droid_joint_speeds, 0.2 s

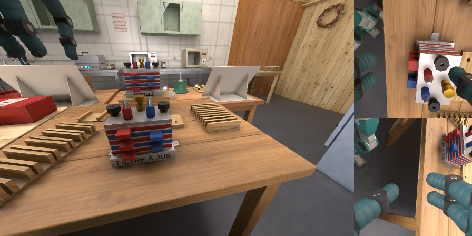R joints 33 49 21 125 -62 111 -172, 296 -223 281, -10 73 -68, 55 61 57, 30, tips 0 -24 145, 12 23 147, -12 23 146. L joints 137 107 -111 135 -65 87 91, 287 313 273, -2 -4 -100, 76 65 -4, 79, tips 0 49 145, 12 -47 147, -12 -47 147. Torso joints 475. Base. Head 28 27. Camera 189 43 257, 79 42 -45, 47 -88 0

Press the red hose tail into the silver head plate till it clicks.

[0.00, 0.00, 0.00, 0.00, 0.00, 0.00, 0.00, 0.76, 0.000, 0.000, 0.000, 0.000, 0.000, 0.000, 0.000, 0.000, 0.000, 0.06, 0.17, 0.09, 0.09, 0.06, 0.16, 0.00, 0.37, 0.000, 0.000, 0.000, 0.000, 0.000, 0.000, 0.000, 0.000, 0.000, 0.000, 0.000, 0.000, 0.00, 0.00, 0.00]
